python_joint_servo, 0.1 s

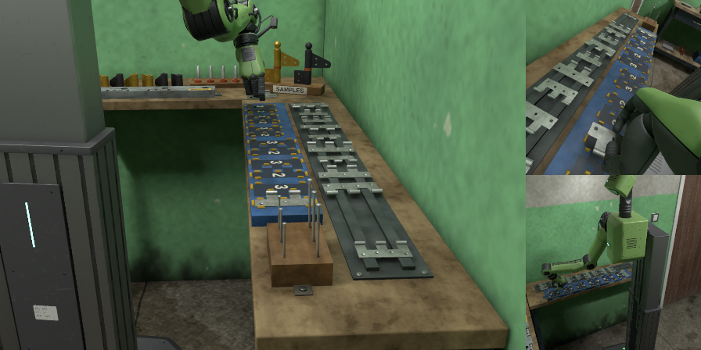R joints 16 16 74 -113 168, 414 -353 57, 22 -16 -96, -97 -15 -20, 6, tips 17 31 107, 18 61 108, 6 43 68, -10 41 59. Torso joints 903. Base. Camera -996 -506 406, 92 10 -37, 11 -99 0
arm.servo_j([0.273, 0.279, 1.295, -1.977, 2.940])
arm.gripper.move(0.006)
arm.move_thumb(0.017, 0.031, 0.107)
arm.move_index(0.018, 0.061, 0.108)
arm.move_middle(0.006, 0.043, 0.068)
arm.move_ring(-0.010, 0.041, 0.059)
torso.move(0.903)
base.move(0.000, 0.000, 0.000)

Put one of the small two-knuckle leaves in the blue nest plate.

arm.servo_j([0.276, 0.278, 1.292, -1.977, 2.940])
arm.gripper.move(0.003)
arm.move_thumb(0.017, 0.033, 0.106)
arm.move_index(0.018, 0.057, 0.107)
arm.move_middle(0.006, 0.044, 0.068)
